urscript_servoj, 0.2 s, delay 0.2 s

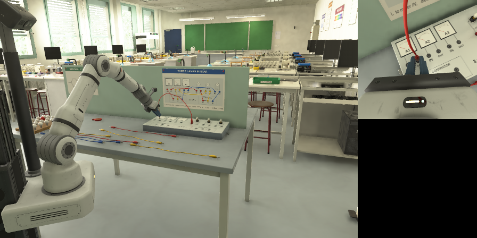R joints -49 38 86 -35 21 47, 575 531 86, 55 33 -77, 51 -86 0, 10. Torso joints 432. Base. Camera 260 -1012 525, 27 92 -29, 96 -29 -3
servoj([-0.8609, 0.6620, 1.5082, -0.6057, 0.3601, 0.8290])
rq_move(231)
set_torso([0.432])
set_base([0.000, 0.000, 0.0000])

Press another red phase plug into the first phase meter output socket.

servoj([-0.8597, 0.6757, 1.5127, -0.6338, 0.3450, 0.8580])
rq_move(255)
set_base([0.000, 0.000, 0.0003])
